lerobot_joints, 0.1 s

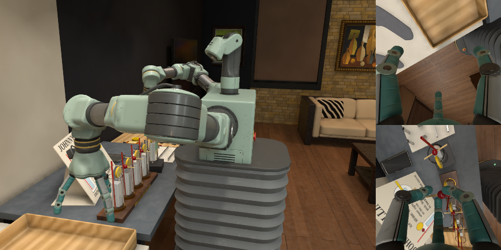R joints 119 54 -106 120 -124 115 73, 449 -302 301, 18 -20 -96, -66 71 -27, 22, tips 0 -22 147, 15 9 149, -15 9 149. L joints 1 110 0 124 -102 96 -87, 320 439 272, 0 0 -100, 0 -100 0, 142, tips 0 82 147, 71 -41 147, -71 -41 147. Torso joints 439. Base. Camera -65 1047 670, 21 -94 -26, -97 -22 1
{"right_j1.pos": 118.5, "right_j2.pos": 53.5, "right_j3.pos": -106.2, "right_j4.pos": 120.3, "right_j5.pos": -124.5, "right_j6.pos": 114.8, "right_j7.pos": 73.0, "right_grip.pos": 15, "right_thumb_x.pos": 0.0, "right_thumb_y.pos": -21.9, "right_thumb_z.pos": 146.6, "right_index_x.pos": 15.3, "right_index_y.pos": 8.8, "right_index_z.pos": 149.0, "right_middle_x.pos": -15.2, "right_middle_y.pos": 8.6, "right_middle_z.pos": 149.2, "left_j1.pos": 1.1, "left_j2.pos": 109.6, "left_j3.pos": 0.2, "left_j4.pos": 123.7, "left_j5.pos": -102.0, "left_j6.pos": 96.3, "left_j7.pos": -87.1, "left_grip.pos": 100, "left_thumb_x.pos": 0.0, "left_thumb_y.pos": 82.0, "left_thumb_z.pos": 146.6, "left_index_x.pos": 71.1, "left_index_y.pos": -41.0, "left_index_z.pos": 146.5, "left_middle_x.pos": -71.1, "left_middle_y.pos": -41.0, "left_middle_z.pos": 146.5, "t1.pos": 439.0, "forward.pos": 0.0, "left.pos": 0.0, "turn_left.pos": 0.0}

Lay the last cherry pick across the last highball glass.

{"right_j1.pos": 114.2, "right_j2.pos": 42.4, "right_j3.pos": -101.3, "right_j4.pos": 120.5, "right_j5.pos": -123.0, "right_j6.pos": 115.2, "right_j7.pos": 84.6, "right_grip.pos": 5, "right_thumb_x.pos": 0.0, "right_thumb_y.pos": -21.8, "right_thumb_z.pos": 146.6, "right_index_x.pos": 11.7, "right_index_y.pos": 8.4, "right_index_z.pos": 148.0, "right_middle_x.pos": -11.5, "right_middle_y.pos": 8.2, "right_middle_z.pos": 148.2, "left_j1.pos": 1.2, "left_j2.pos": 109.5, "left_j3.pos": 0.1, "left_j4.pos": 123.7, "left_j5.pos": -102.0, "left_j6.pos": 96.3, "left_j7.pos": -87.1, "left_grip.pos": 100, "left_thumb_x.pos": 0.0, "left_thumb_y.pos": 82.0, "left_thumb_z.pos": 146.6, "left_index_x.pos": 71.1, "left_index_y.pos": -41.0, "left_index_z.pos": 146.5, "left_middle_x.pos": -71.1, "left_middle_y.pos": -41.1, "left_middle_z.pos": 146.5, "t1.pos": 439.0, "forward.pos": 0.1, "left.pos": -0.1, "turn_left.pos": 0.0}
